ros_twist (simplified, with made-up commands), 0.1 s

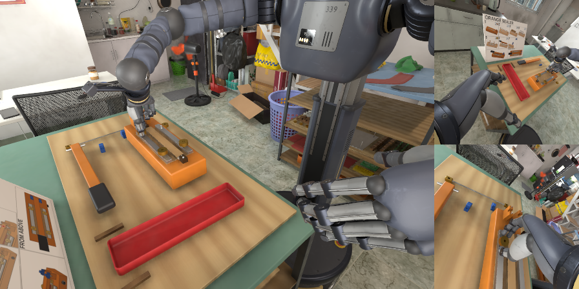R 562 -273 100, 0 0 -100, -34 -94 0, 28, tips 15 25 125, 24 68 126, 7 69 125, -10 40 66, -21 39 59. L 517 298 255, -36 -74 -57, -93 31 18, 96, tips 15 12 123, 21 -106 124, 4 -106 125, -13 -107 122, -28 -104 102. Base. Camera 766 371 441, -51 -67 -54, -78 63 -3

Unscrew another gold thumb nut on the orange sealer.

right_twist: {linear: {x: 0.000, y: 0.000, z: 0.000}, angular: {x: 0.00, y: 0.00, z: 0.00}}
right_gripper: {position: 0.028}
right_thumb: {thumb_x: 0.000, thumb_y: 0.000, thumb_z: 0.000}
right_index: {index_x: 0.000, index_y: 0.000, index_z: 0.000}
right_middle: {middle_x: 0.000, middle_y: 0.000, middle_z: 0.000}
right_ring: {ring_x: 0.000, ring_y: 0.000, ring_z: 0.000}
right_little: {little_x: 0.000, little_y: 0.000, little_z: 0.000}
left_twist: {linear: {x: 0.000, y: 0.000, z: 0.000}, angular: {x: 0.00, y: 0.00, z: 0.00}}
left_gripper: {position: 0.096}
left_thumb: {thumb_x: 0.000, thumb_y: 0.000, thumb_z: 0.000}
left_index: {index_x: 0.000, index_y: 0.000, index_z: 0.000}
left_middle: {middle_x: 0.000, middle_y: 0.000, middle_z: 0.000}
left_ring: {ring_x: 0.000, ring_y: 0.000, ring_z: 0.000}
left_little: {little_x: 0.000, little_y: 0.000, little_z: 0.000}
cmd_vel: {linear: {x: 0.000, y: 0.000}, angular: {z: 0.00}}
